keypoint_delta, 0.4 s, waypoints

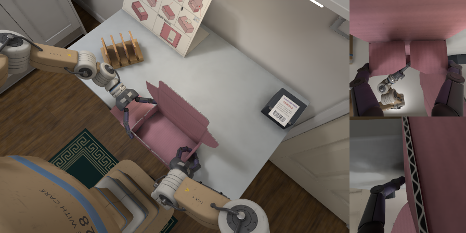R 97 803 142, 41 66 63, -74 -16 66, 5, tips 0 -12 144, 0 10 144. L -76 781 260, 66 47 -59, 66 0 75, 126, tips 0 88 137, 0 -86 139. Base. Camera 1670, 4 94 34, 100 -4 0

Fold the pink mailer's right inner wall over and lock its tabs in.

R492502507510499492517505486t500509497i500490497 L500500500t500501500i500498499 B500500500
